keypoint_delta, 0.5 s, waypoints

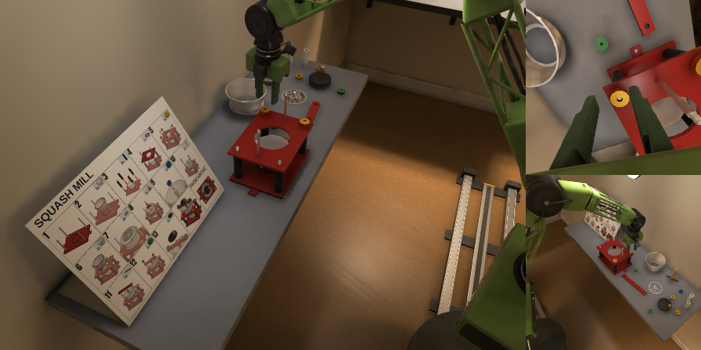R 19 708 981, 0 100 0, 82 0 -57, 40. Base. Camera 855, 1 72 70, 100 -1 0

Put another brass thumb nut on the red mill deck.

R538491605488500467510500532 B500500500
